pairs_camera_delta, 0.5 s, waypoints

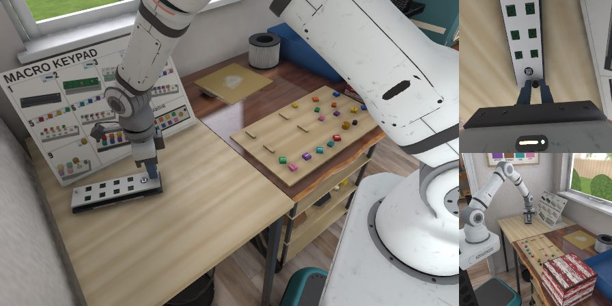R -195 44 732, 3 71 70, -27 -67 69, 18. Base. Camera 577, -4 -72 -70

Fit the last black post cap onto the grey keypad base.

position x=+33 y=-29 z=-12 grip=+6 | base forward=+0 left=+0 turn_left=+0.0
